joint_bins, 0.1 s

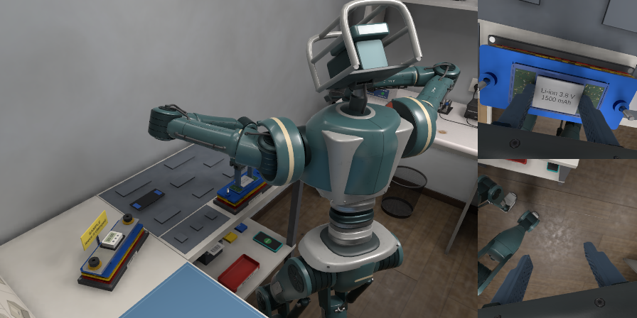R joints 118 61 -108 136 -76 85 18, 308 -210 189, 0 0 -100, 82 -57 0, 69. L joints 102 53 -118 133 -98 72 -71, 320 192 71, 1 1 -100, 49 -87 0, 59. Torso joints 421. Base. Camera -693 607 849, 79 -30 -54, -35 -94 2

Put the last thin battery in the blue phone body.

128 128 128 128 128 128 128 160 127 128 128 128 127 128 128 129 128 128 128 128
